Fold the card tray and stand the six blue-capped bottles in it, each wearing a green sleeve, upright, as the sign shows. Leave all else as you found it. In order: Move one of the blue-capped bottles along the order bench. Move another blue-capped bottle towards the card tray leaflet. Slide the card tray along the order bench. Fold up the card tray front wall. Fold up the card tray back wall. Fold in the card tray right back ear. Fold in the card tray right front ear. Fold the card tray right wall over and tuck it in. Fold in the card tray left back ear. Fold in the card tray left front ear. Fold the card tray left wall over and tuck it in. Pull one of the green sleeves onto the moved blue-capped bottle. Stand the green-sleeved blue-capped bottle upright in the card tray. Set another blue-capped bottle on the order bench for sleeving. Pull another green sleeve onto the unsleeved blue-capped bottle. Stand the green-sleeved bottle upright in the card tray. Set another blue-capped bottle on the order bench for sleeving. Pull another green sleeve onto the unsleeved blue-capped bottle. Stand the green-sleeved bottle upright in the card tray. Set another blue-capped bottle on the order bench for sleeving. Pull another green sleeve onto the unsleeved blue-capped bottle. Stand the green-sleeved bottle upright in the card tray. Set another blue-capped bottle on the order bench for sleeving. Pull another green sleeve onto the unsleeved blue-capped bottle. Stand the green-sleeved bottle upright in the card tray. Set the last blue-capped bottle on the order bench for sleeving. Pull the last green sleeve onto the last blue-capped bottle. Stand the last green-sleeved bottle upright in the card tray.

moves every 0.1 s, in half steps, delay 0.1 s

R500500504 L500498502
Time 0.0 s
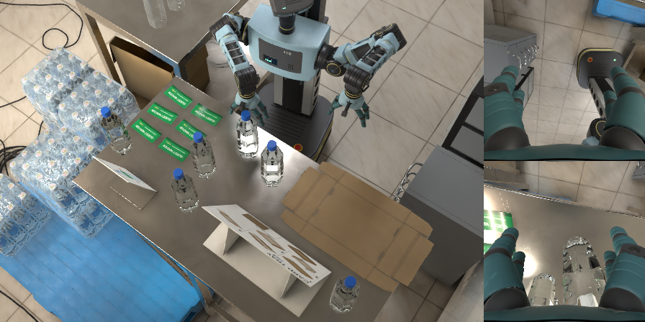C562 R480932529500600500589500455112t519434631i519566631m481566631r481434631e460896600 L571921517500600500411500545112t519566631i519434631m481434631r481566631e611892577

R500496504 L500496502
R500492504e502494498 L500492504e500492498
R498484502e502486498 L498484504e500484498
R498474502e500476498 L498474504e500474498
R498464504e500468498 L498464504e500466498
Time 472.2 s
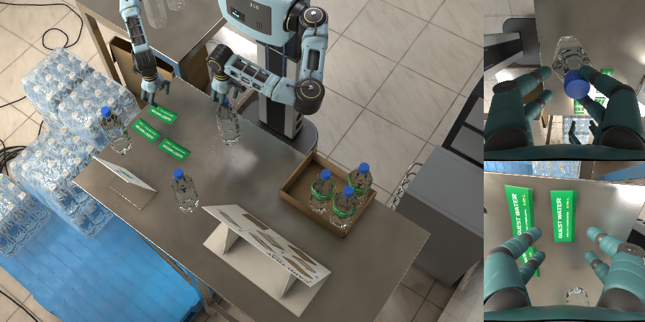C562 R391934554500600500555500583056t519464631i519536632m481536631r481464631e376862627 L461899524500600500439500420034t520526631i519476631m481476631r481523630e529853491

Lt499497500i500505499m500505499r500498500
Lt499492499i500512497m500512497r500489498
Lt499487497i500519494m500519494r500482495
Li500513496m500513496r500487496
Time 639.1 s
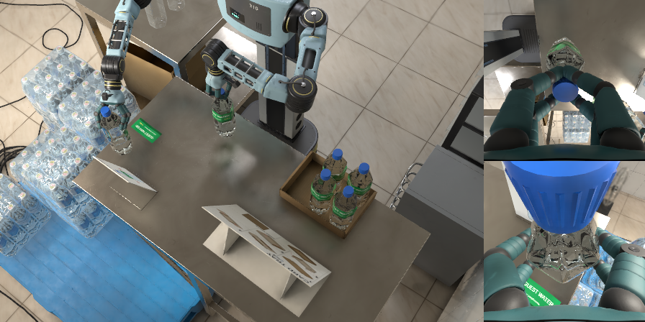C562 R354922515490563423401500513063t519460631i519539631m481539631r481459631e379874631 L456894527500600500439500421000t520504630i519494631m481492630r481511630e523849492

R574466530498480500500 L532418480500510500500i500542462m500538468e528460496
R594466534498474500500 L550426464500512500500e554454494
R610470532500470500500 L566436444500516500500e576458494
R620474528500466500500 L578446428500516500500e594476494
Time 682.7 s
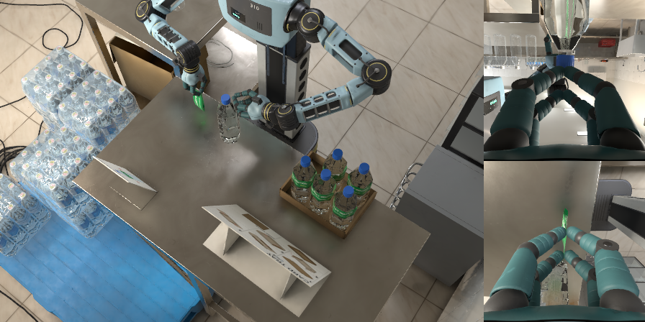C562 R430929557500600500561500580000t518495633i519510633m481507633r481491632e389890620 L472892515426538556439500420000t519506631i519493632m481492631r481505631e583854508

Li500504498
R500500504 L500498504t500497499
hold
Lt500498499
hold
Lm500503498r500496498
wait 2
R500468502500538500500e484474488
R500436502500574500500e468446476
R498410502500604500500e458420466
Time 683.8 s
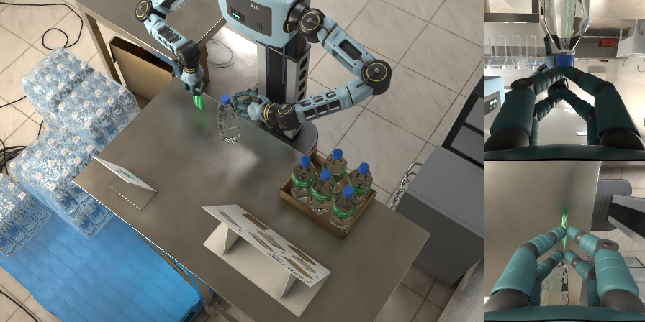C562 R430927557500600500567500574000t518495633i519510633m481507633r481491632e388887618 L472891515426538556439500420000t519506631i519493632m481492631r481505631e583854508

R500400502500616500500e454404466
R500396504500622500500e458392466
R500392504500624500500e462380470
R500392504500624498500e468376478
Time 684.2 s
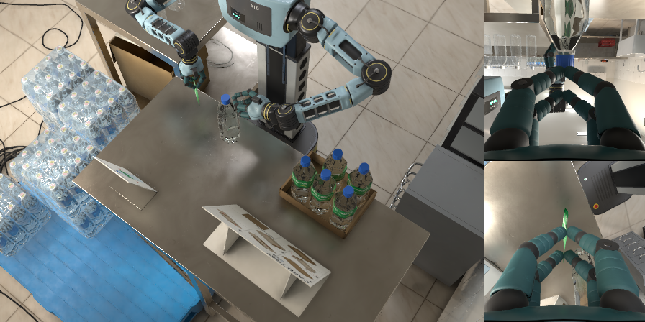C562 R430914557499600499595501531000t518495633i519510633m481507633r481491632e383876614 L472891515426538556439500420000t519506631i519493632m481492631r481505631e583854508

R500392502500624498500e478384480
R500396498500622498500e488392480
R504398492502618498500e496406476
R504400486502616498500e502404480 Li500503498
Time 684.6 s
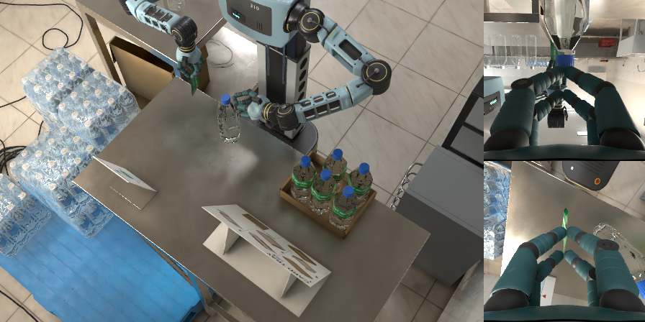C562 R430898556499600499594501467000t518496633i519510633m481507633r481491632e378858611 L472891515426538556439500420000t519506631i519493632m481492631r481505631e583854508

R506400484500616498500e506414480 Lm500503499r500497499
R506400482500616500500e510406484 Lt500498499
R506402484500614500500e514412486
R506402484500614500500e518418486
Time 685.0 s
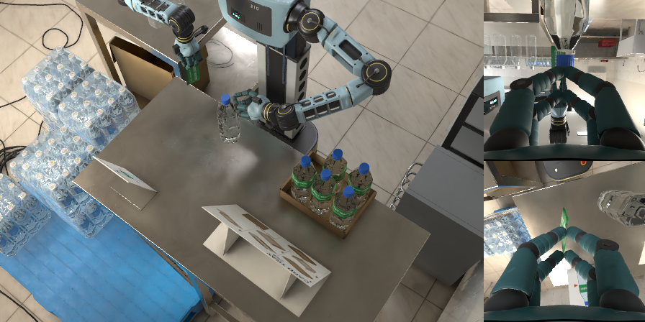C562 R430883554499600500558501418000t518496633i519510633m481507633r481491632e379844608 L472891515426538556439500420000t519506631i519493631m481492631r481505631e583854508

R508402480500614498500e520430484
R522406466498614496500e528436470
R538412448496614492500e538438456
R552416436496614490500e546440448
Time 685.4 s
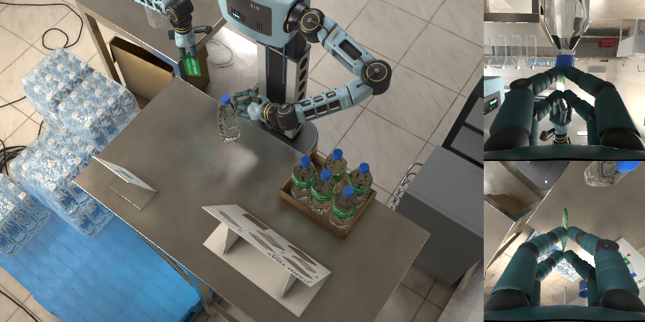C562 R432868550500600501500501400000t518496633i519511633m481507633r481491632e382832605 L472891515426538556439500420000t519506631i519493631m481492631r481505631e583854508

R560422430494610488500e552442446
R566440432494580488500e552456446
R570462436492548488500e550470448
R572480442492520488500
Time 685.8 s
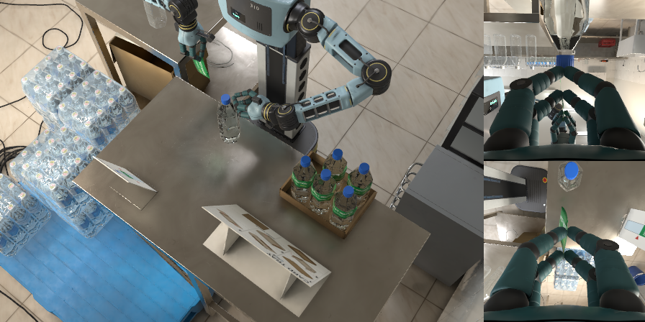C562 R440855540505600497446501416000t518496633i519511633m481507633r481491632e390823597 L472891515426538556439500420000t519506631i519493631m481492631r481505631e583854508

R574488444490506488500 L498498504
R574490444490502488500
R576492444490500490500 Lm500504499
R576492444490500490500
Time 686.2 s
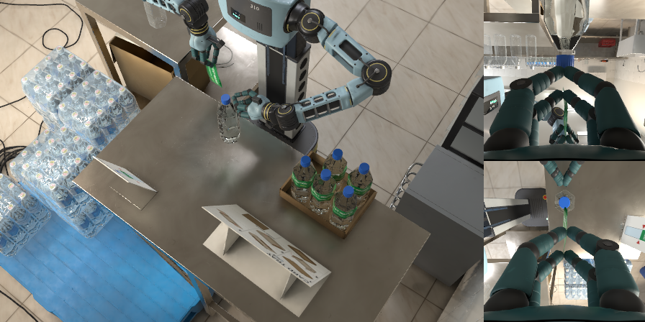C562 R452852530511599493439501421000t518496633i519511633m481507633r481491632e397821588 L472891515426538556439500420000t519506631i519493631m481492631r481505631e583854508

R574494446490498490500
R554496462492498492500
R532498480 Lr500496498
hold
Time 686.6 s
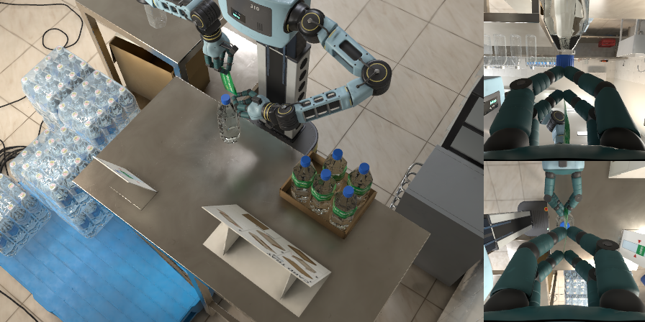C562 R463851521515598490438501421000t518496633i519511633m481507633r481491632e405820581 L472891515426538556439500420000t519506631i519493631m481492631r481505631e583854508

hold
hold
R500500504498500500500
hold
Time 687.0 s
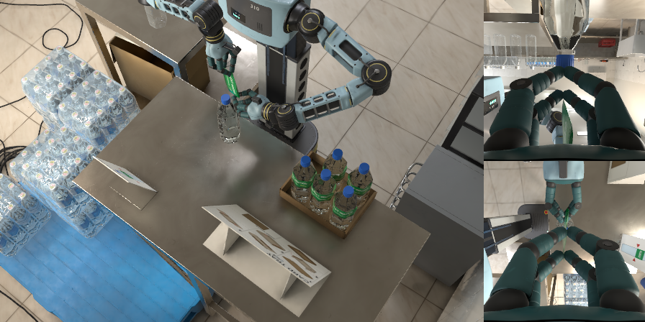C562 R465851520517598488439501421000t518496633i519511633m481507633r481491632e406821581 L472891515426538556439500420000t519506631i519493631m481492631r481505631e583854508

hold
hold
R498498504
Lm500503499
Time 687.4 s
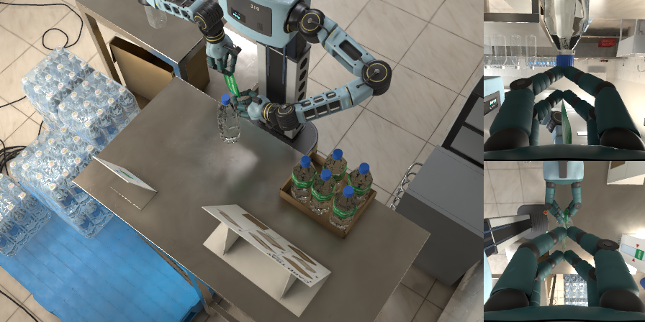C562 R465851520516598488439500421000t518496633i519511633m481507633r481491632e406821581 L472891515426538556439500420000t519506631i519493631m481492631r481505631e583854508

hold
hold
hold
hold
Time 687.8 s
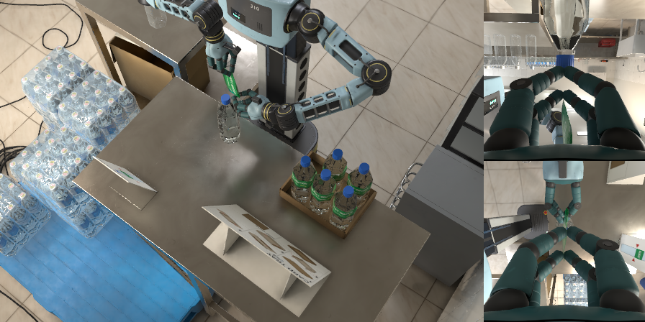C562 R465851520516598488439500421000t518496633i519511633m481507633r481491632e406821581 L472891515426538556439500420000t519506631i519493631m481492631r481505631e583854508

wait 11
R500504504 L498500502
R502510504 L498500500
R502516506 L496500498
R504518506 L496498498
R504522504
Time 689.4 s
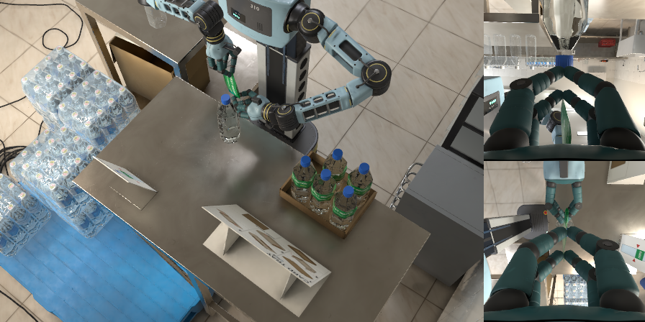C562 R465852520516598488439500421000t518496633i519511633m481507633r481491632e406821581 L471892514426538556439500420000t519506631i519493631m481492631r481505631e583855508

R504524502e498504498 L498498502
R504524502
R504522500 Lt500497499i500504499
R502522502 Lt500496499i500505499
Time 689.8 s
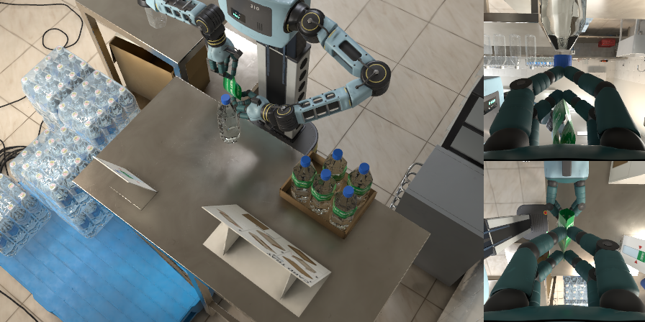C562 R466856520516598488439500421000t518496633i519511633m481507633r481491632e405822580 L471891514426538556439500420000t519506631i519493631m481492631r481505631e582855508

R502522500
R502526500 Lt500496499
R504530498 L500498506i500506498
R504534498 L502498506
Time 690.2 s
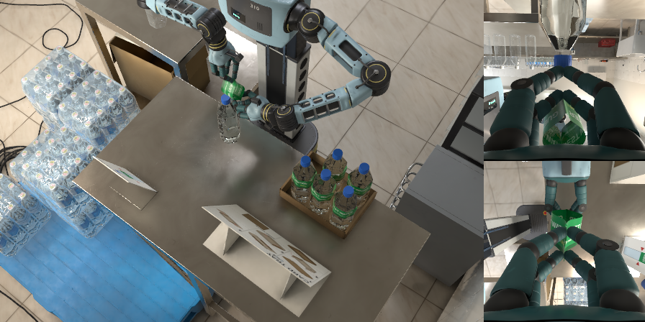C562 R466860520516598488439500421000t518496633i519511633m481507633r481491632e405823580 L471891514426538556439500420000t519505631i519493632m481492631r481505631e582855508

R504534496 Lt500496499
R504526498 Lt500495499i500507498m500504499
hold
L500500504
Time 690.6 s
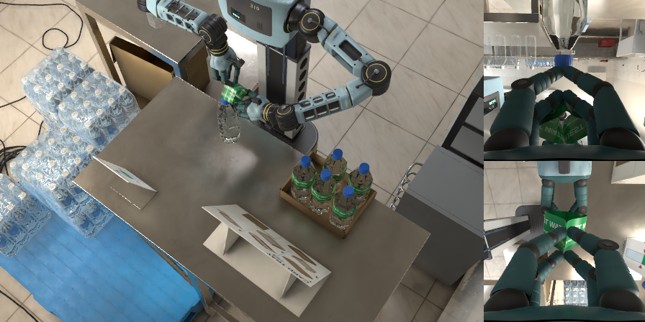C562 R467865519516598488439500421000t518496633i519511633m481507633r481491632e405826579 L471891514426538556439500420000t519505632i519493632m481492631r481505631e583854508

Li500507497r500495498
Lt500495498
hold
Lm500504498
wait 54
R496500506498500496500
R484502514486500482500
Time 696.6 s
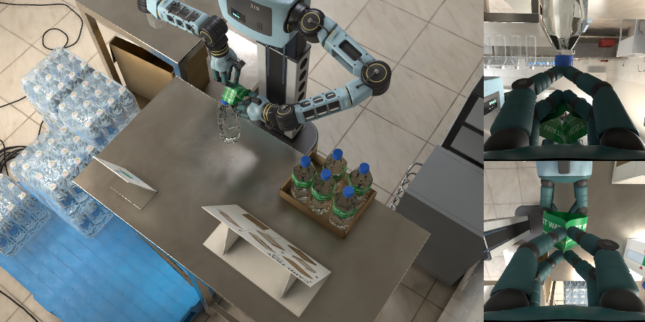C562 R467866518516598488439500421000t518496633i519511633m481507633r481491632e405826579 L471892514426538556439500420000t519505632i519492633m481492631r481505631e583854508

R468508526472500464500
R454510536462500450500
R448514544456500444500e380590622
R452528544452500438500e394606638
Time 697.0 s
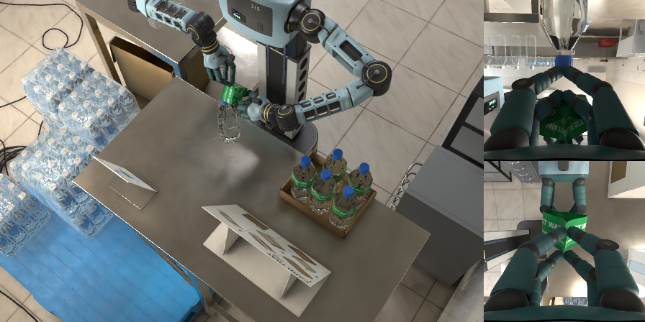C562 R463867521533591475439500421000t518496633i519511633m481507633r481491632e394832586 L472892514426538556439500420000t519505632i519492633m481492631r481505631e583854508

R458542540448500434500 L500498504502500502500
R464556536448498430500 L500492504508500512500
R466560532446498430500 L498484506518500524500
R466564532446500430500 L496478506524500532500
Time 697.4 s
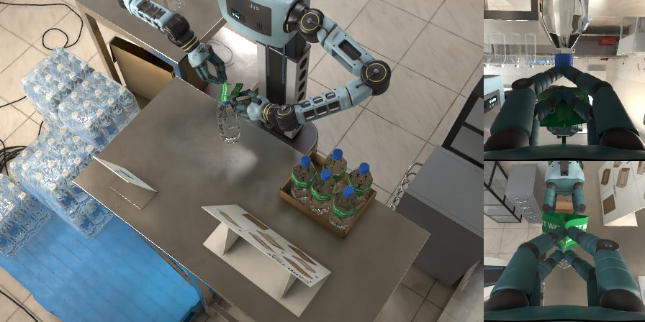C562 R457873527565560452440501420000t518496633i519511633m481507633r481491632e377855614 L471891515425533557439500420000t519505632i519492633m481492631r481505631e583855508

R464566530446502430500 L496476506528500536500
R464568528446502430500 L494476506528500538500
R464568526448504432500 L494476506528500536500
R470552518460506450500i500490496 L496482504522500528500
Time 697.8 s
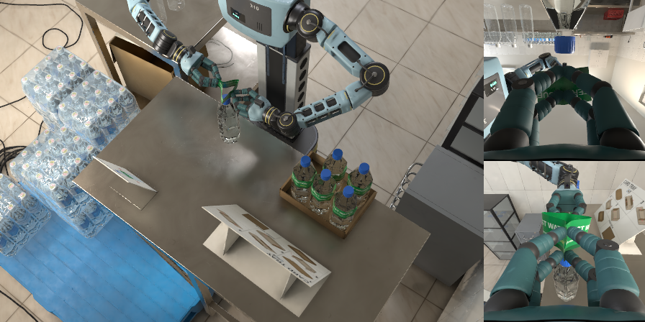C562 R453881530579523443441501419000t518496633i519511634m481507633r481491632e378871630 L470887516421512560439500421000t519505632i519492633m481492631r481505631e582857508

hold
R490514504488504486500
hold
hold
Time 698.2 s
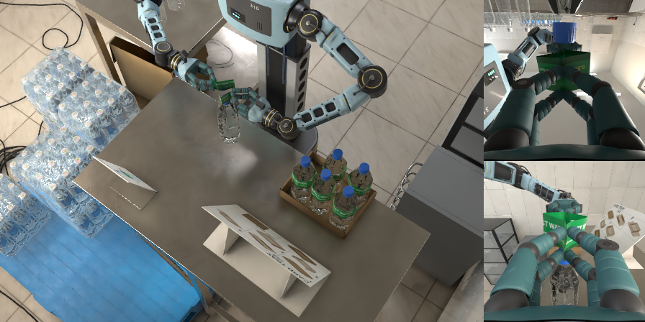C562 R450886532580501439439500420000t518496633i519511634m481507633r481491632e386886639 L470885516421500561439500421000t519505632i519492633m481492631r481505631e581859507

hold
hold
hold
hold
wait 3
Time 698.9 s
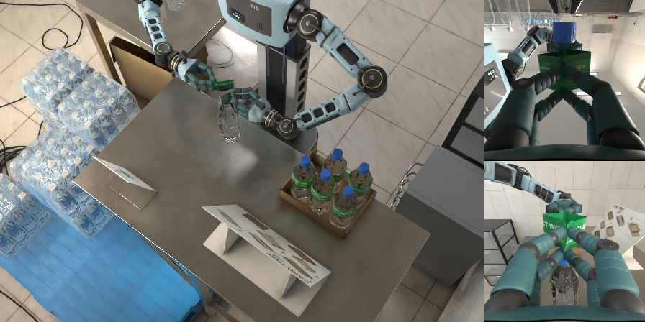C562 R450886532580500439439501420000t518496633i519511634m481507633r481491632e387887639 L470885516421500561439500421000t519505632i519492633m481492631r481505631e581859507

hold
hold
hold
hold
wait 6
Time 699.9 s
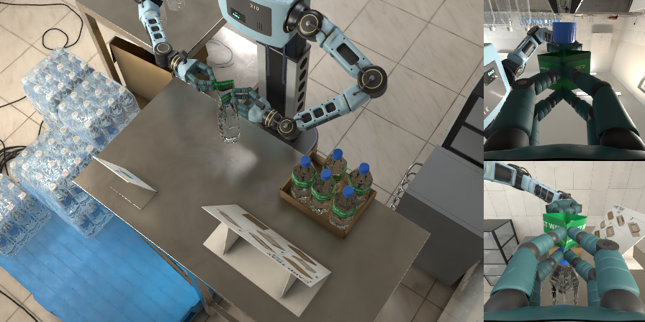C562 R450886532580500439439501420000t518496633i519511634m481507633r481491632e387887639 L470885516421500561439500421000t519505632i519492633m481492631r481505631e581859507

hold
hold
hold
hold
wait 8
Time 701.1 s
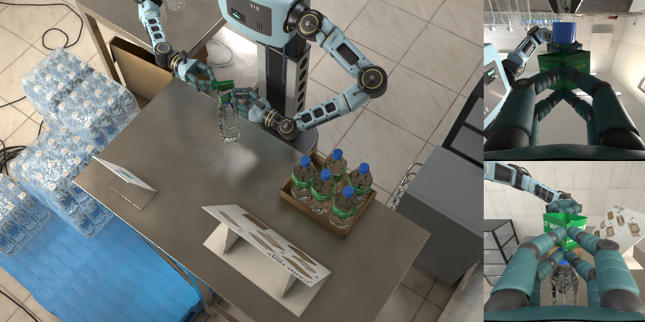C562 R450886532580500439439501420000t518496633i519511634m481506633r481491632e387887639 L470885516421500561439500421000t519505632i519492633m481492631r481505631e581859507

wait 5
R500504504 L498502504
R498510504 L498506506
R498520506 L498516506
R498530504 L498528504
R498538504 L498538504
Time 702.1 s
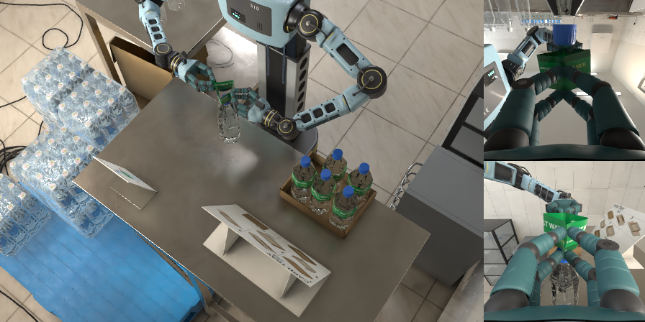C562 R449888532580500439439500420000t518496633i519511634m481506633r481491632e387888640 L469886516421500561439500421000t519505632i519492633m481492631r481505631e580860507

R498544504 L498544504
R498552504 L500552504
R498558506e516518504 L502556502
R498546504 L512548494
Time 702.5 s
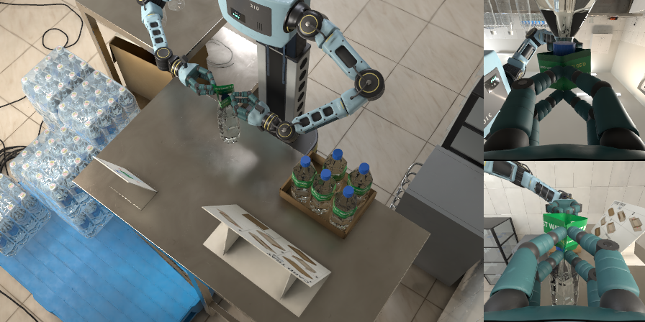C562 R449895532580500439439501420000t518496633i519511634m481506633r481491632e390891641 L469894516421500561439500421000t519505632i519492633m481492631r481505631e579863506

L522536486498498498500t500496498
R500516504504500506500 L522526486490500488500t500499498i500503497m500501499r500499499
R500514504510500512500 L518524490482500478500t500506499i500497499m500496500r500506500
R500518504512500514500 L510522496476500470500t500511499i500492499m500493500r500511500
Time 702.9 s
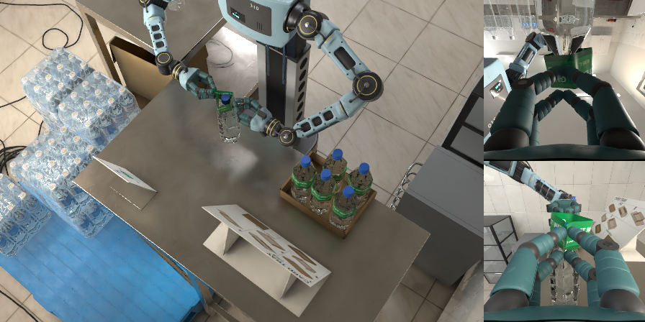C562 R449900532580501439439501420000t518496633i519511634m481506633r481491632e391892641 L471899515421501561439500421000t519505632i519492632m481492631r481505631e579863506

R498522504510500514500 L506524500472500466500m500493500
R500526502 L504524500472500464500
R502530502 L506524500472500464500i500497500
R504528500 L506522500472500464500
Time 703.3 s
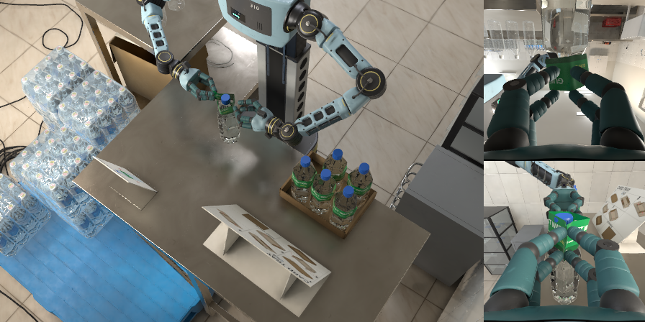C562 R449904533579510440439500420000t518496633i519511634m481506633r481491632e389890640 L473904514423525559439500421014t519516631i519485631m481485631r481515631e581859507

R504526500498500498500 L506522500470500464500
R504518500 L504522500470500464500
L504522500472500466500
L502516500480500474500
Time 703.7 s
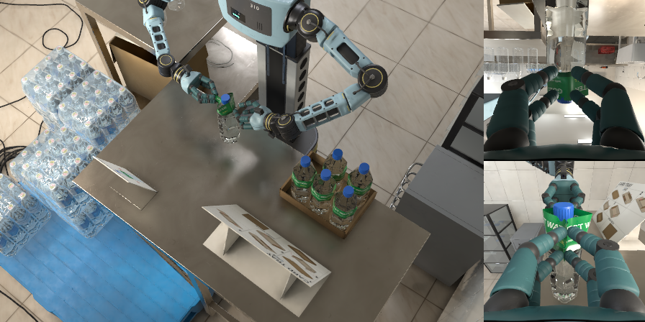C562 R449907532579509440439500420000t518496633i519511634m481506633r481491632e390892640 L474908513429545555439500421016t519516631i519484631m481484631r481516631e581858507

R500502502
L500502502494500494500
hold
hold
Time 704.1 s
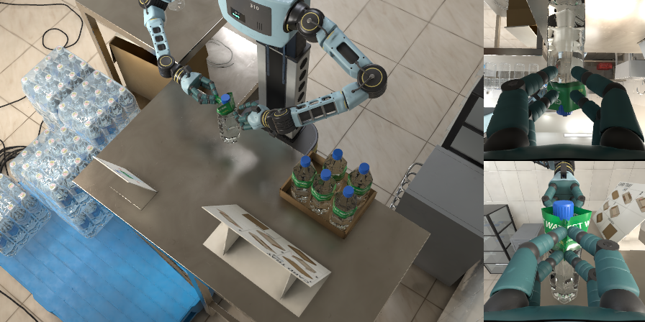C562 R449908532579509440439500420000t518496633i519511634m481506633r481491632e391892640 L474910513435557550439500421016t519516631i519484631m481484631r481516631e580857506

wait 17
Rt500503498i500492497m500495498r500505498
Rt500496498i500499497m500502498r500499498
Rt500489499i500504498m500509499r500493499
Rt500488499i500507498m500511499r500492499
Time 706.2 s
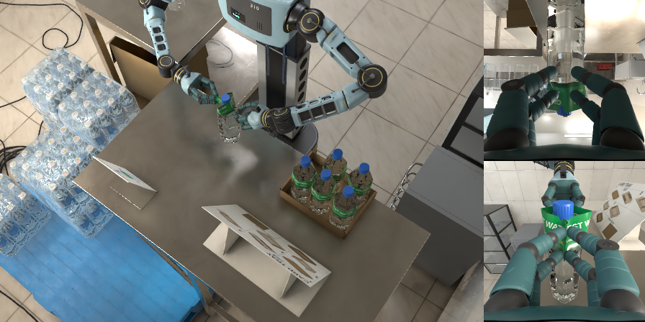C562 R449908532579509440439500420000t518494632i519510632m481507632r481491632e391892640 L474910513435557550439500421016t519516631i519484631m481484631r481516631e580857506

hold
hold
Rm500502500
hold
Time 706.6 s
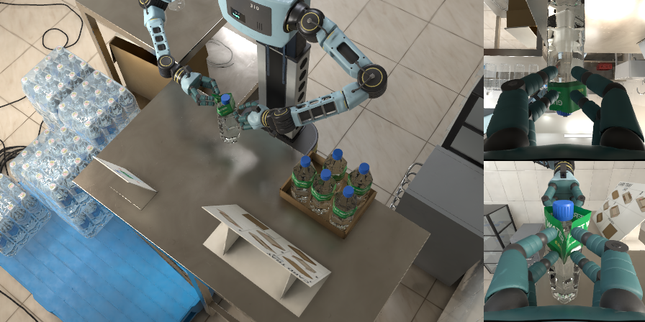C562 R449908532579509440439500420018t518483631i519517631m481517631r481483631e391892640 L474910513435557550439500421016t519516631i519484631m481484631r481516631e580857506

hold
R494498508 L492500510
R486498514 L482500518
R480498518 L472500524
R478500520502500502500t500501500i500499500m500498500r500501500 L470498526e478502484
R482502516506500510500m500499500 L470498526e476504484
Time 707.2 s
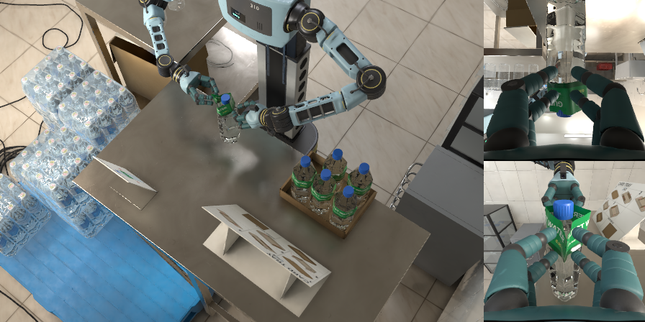C562 R448908533579509440439501420018t518483631i519517631m481517631r481483631e390891641 L472910515435557550439500421016t519516631i519484631m481484631r481516631e579858505

R490502512514500518500 L476498522
R496504506520500526500 L484500516
R498504504522500528500
R498504504524500530500 L500504504
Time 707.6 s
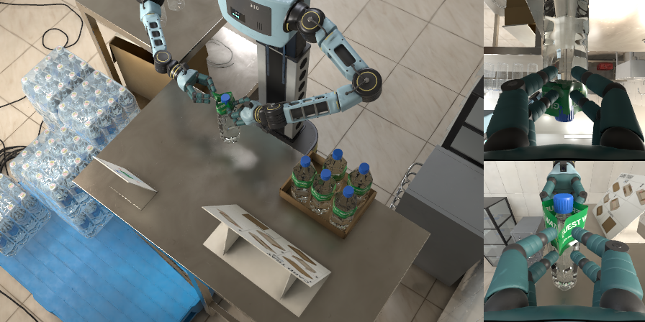C562 R445909535578518440439501421017t518484631i519517631m481516631r481484631e387887642 L468910518435557550439500421016t519516631i519484631m481484631r481516631e576858503

R496504504524500530500e466444476 L504506502
R498504504524500532500 L506510500
R498504504524500532500 L506512498
R498504504524500532500 L506514498
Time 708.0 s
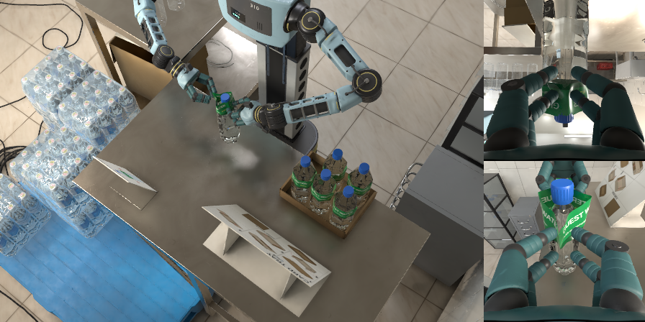C562 R445910535574537444439501421017t518484631i519516631m481516631r481484631e382879639 L468911518435557550439500421016t519516631i519484631m481484631r481516631e576858503

R498504504522500530500 L506514498
R498502504516500522500 L506512500
L504512500
hold
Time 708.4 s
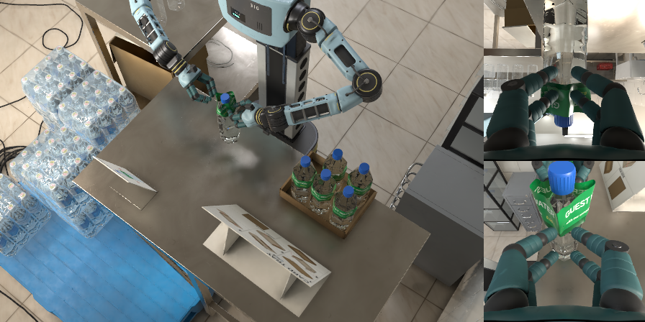C562 R445911536567555449439500421017t518484631i519516631m481516631r481484631e379873634 L469913517435557550439500421016t519516631i519484631m481484631r481516631e577859504

R500500502502500502500
L500502502
R500500502
hold
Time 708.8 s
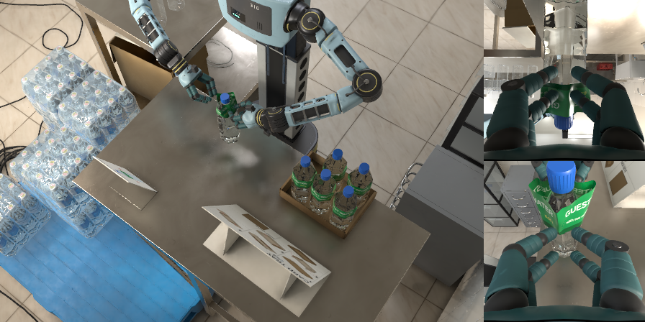C562 R445911536565557450439500421017t518484631i519516631m481516631r481484631e379873633 L469914516435557550439500421016t519516631i519484631m481484631r481516631e577859504

L500500504
hold
R508504496
R518508488
R526512482
R530512480
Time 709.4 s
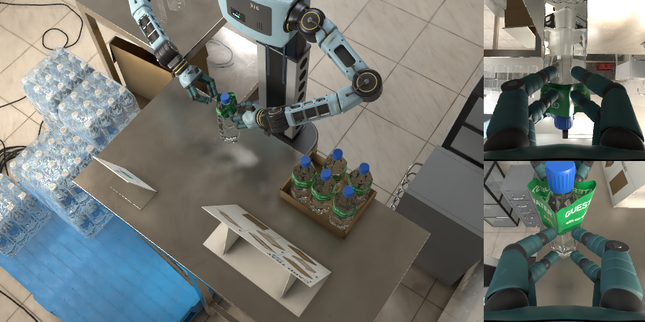C562 R446912535565557450439500421017t518484631i519516631m481516631r481484631e379873632 L469914517435557550439500421016t519516631i519484631m481484631r481516631e577859504

R528508482
R524506484 L498500504
R516504490
R510504496
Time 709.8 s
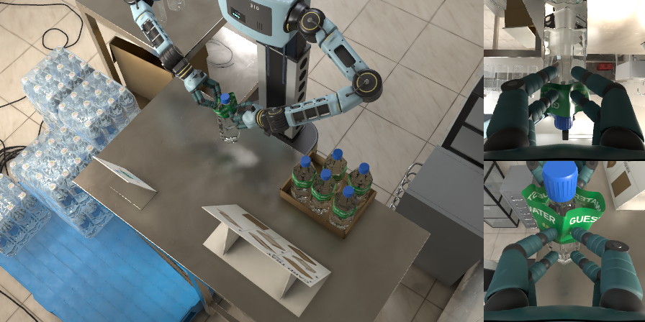C562 R450914532565557451439501421017t518484631i519516631m481516631r481484631e380876627 L469914516435557550439500421016t519516631i519484631m481484631r481516631e577859504

R502508502 L500506504
R496514506 L504514502m500500501
R492520508 L506522500r500498500
R490524508 L506526498
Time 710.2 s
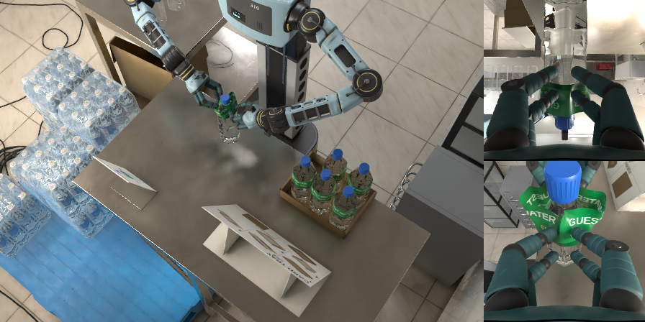C562 R451914531565557450439500420017t518483631i519516631m481516631r481484631e381876627 L470914516435557550439500420016t519516631i519484631m481484631r481517631e577859504

R490524508t500501500 L506528500
R492526506i500499500 L502528502r500497499
R494526504t500502499 L500528504m500501500
R498528502 L496530506r500496499
